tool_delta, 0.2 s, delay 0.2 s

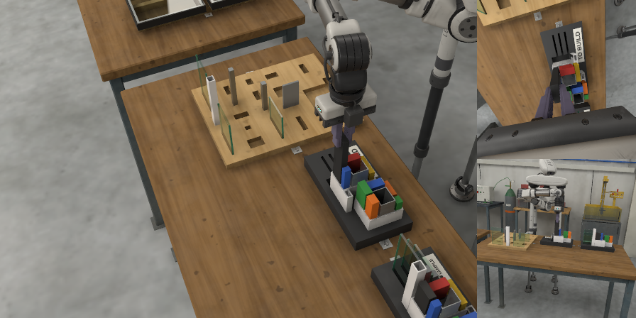R 144 879 830, -1 100 0, 94 1 34, 14. Base. Camera 1071, -6 74 67, 100 8 0

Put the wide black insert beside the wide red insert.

R499500541500500500486 B500500500
